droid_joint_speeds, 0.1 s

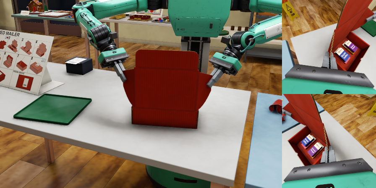R joints 73 57 -81 92 100 -43 -28, 701 -270 183, 43 57 -70, 79 -61 -1, 2. L joints 89 36 -105 96 74 -31 19, 694 53 182, 45 -55 -70, -77 -63 0, 2. Torso joints 675. Base. Camera 1733 -21 567, -91 -16 -39, -18 98 0

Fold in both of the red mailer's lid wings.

[-0.02, 0.08, 0.01, 0.59, -1.65, 0.06, 2.29, 1.00, -0.30, -0.14, 0.46, 0.34, -1.31, -0.99, 1.70, 1.00, -0.038, 0.000, 0.000, 0.00]
